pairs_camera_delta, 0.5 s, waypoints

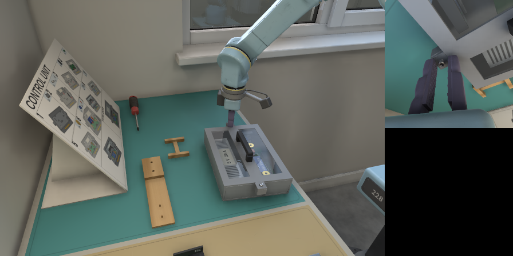R 113 -18 783, 0 83 56, -22 55 -81, 16. Base. Camera 495, 1 -82 -57

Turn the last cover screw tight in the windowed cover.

position x=+7 y=-2 z=+2 rotation rx=+0.6 ry=-51.8 rz=-34.8 | base forward=+0 left=+0 turn_left=+0.0
